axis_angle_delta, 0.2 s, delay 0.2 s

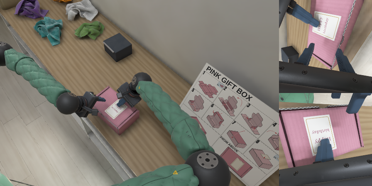R 714 -48 91, -33 41 -85, 8 91 41, 0. L 632 8 124, 62 -6 -78, -78 9 -63, 56. Base. Camera 310 -502 1037, 45 36 -82, 63 -78 0

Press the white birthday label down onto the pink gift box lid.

right position: 0.2 0.1 0.5; rotation: -0.80 -0.59 -0.12 15.5; gripper: 1.3
left position: 1.1 8.9 1.7; rotation: 0.29 0.73 -0.62 17.8; gripper: 6.0
base: 0.0 0.0 0.0
